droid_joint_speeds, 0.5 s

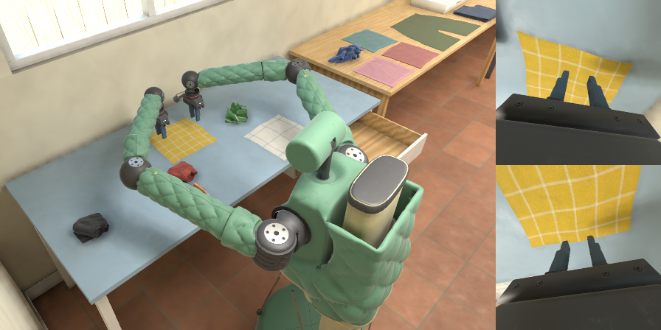R joints 110 37 -111 82 -74 83 -41, 913 -239 886, 0 0 -100, 99 -14 0, 34. L joints 99 14 -95 67 99 -90 -45, 943 -39 882, 0 0 -100, 99 -14 0, 36. Torso joints 460. Base. Camera -353 895 2031, 48 -58 -66, -78 -63 -1

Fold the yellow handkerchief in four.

[-0.08, 0.00, -0.06, 0.05, -0.05, -0.12, 0.05, 0.69, -0.08, 0.02, -0.05, 0.04, -0.05, 0.12, -0.01, 0.68, -0.001, 0.000, 0.000, 0.000]
